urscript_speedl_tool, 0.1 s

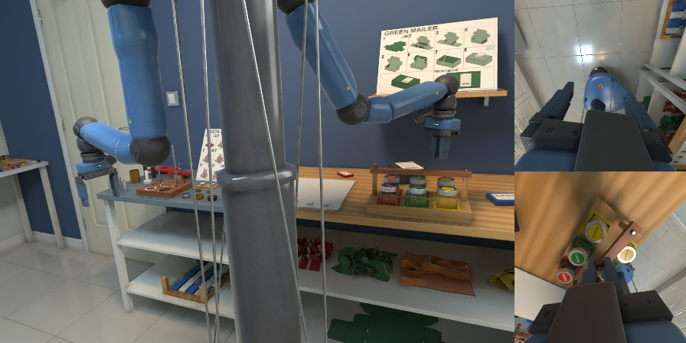R 585 297 1148, -1 100 1, 37 1 -93, 17. L -530 339 1084, 0 100 0, 63 0 78, 94. Base. Camera 1284, -2 26 97, 100 7 0

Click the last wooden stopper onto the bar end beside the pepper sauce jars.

speedl(in_tool([0.134, 0.176, -0.002, 0.02, 0.02, 0.08]), a=5) # right
rq_move(225) # right
speedl(in_tool([0.000, 0.000, 0.000, 0.00, 0.00, 0.00]), a=5) # left
rq_move(0) # left
set_base([0.000, 0.000, 0.00])
